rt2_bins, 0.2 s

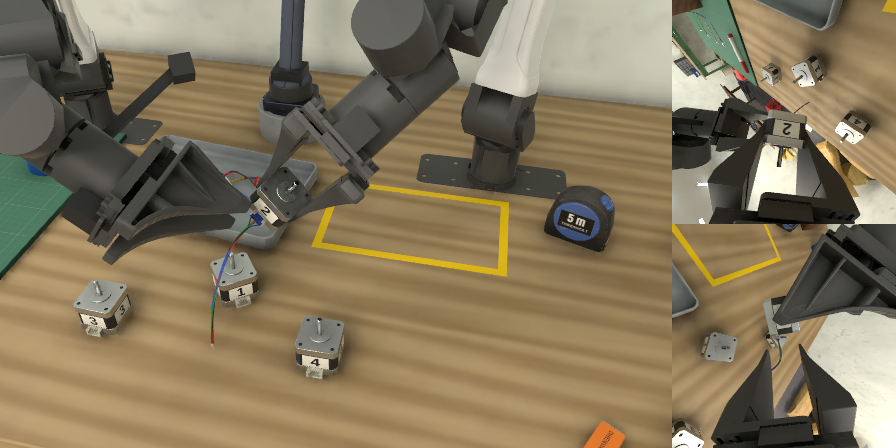R 370 50 139, 2 81 -59, 25 57 78, 38. L 333 89 133, 49 -65 -58, 24 74 -62, 42. Camera 797 250 509, -75 -17 -64, -22 97 0

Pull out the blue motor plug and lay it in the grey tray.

0 125 133 121 127 132 128 126 128 128 128 128 128 128 148
